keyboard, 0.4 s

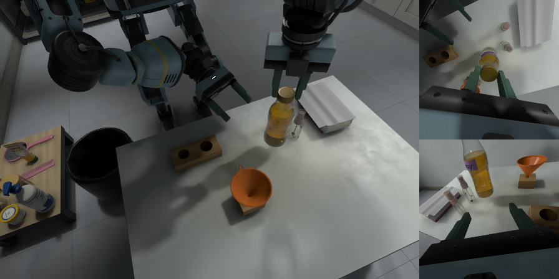R 42 482 442, 65 37 -66, -71 -1 -70, 85. L 139 347 357, 1 100 1, 98 -1 -22, 37. Base. Camera 565, -6 82 57, 100 8 0

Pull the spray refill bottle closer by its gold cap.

L> a50 f24 w45 e15 x6
